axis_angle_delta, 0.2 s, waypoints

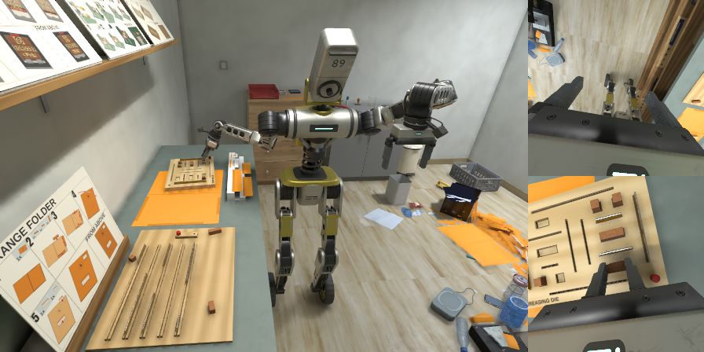R -307 -558 909, 6 -49 -87, -99 -11 -1, 31. L 464 155 1226, 0 0 -100, 0 -100 0, 110. Base. Camera 1208 -337 1603, -87 7 -48, 8 100 2

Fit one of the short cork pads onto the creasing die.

right position: 0.0 0.0 -0.4; rotation: 0.30 0.95 -0.10 0.2; gripper: 0.1
left position: 0.0 0.0 0.0
